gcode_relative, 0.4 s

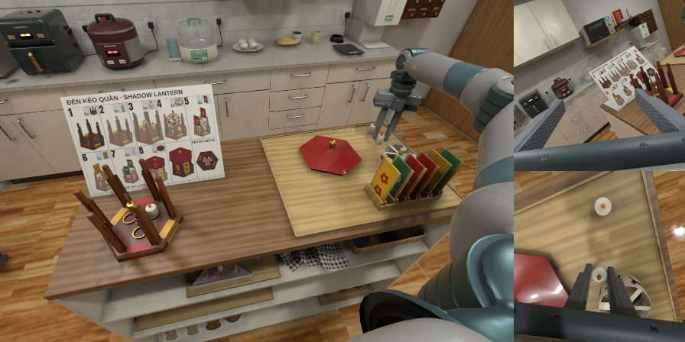R 537 -764 66, -5 5 -100, -70 -71 0, 27. L 465 473 293, 75 -66 -7, -64 -70 -32, 128. Base. Head -28 45. Camera 126 -39 581, 63 -33 -70, -46 -89 0

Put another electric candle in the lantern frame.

T1 G91 G1 X2.7 Y85.9 Z34.1 A0.3 B-0.1 C3.8 S21.7
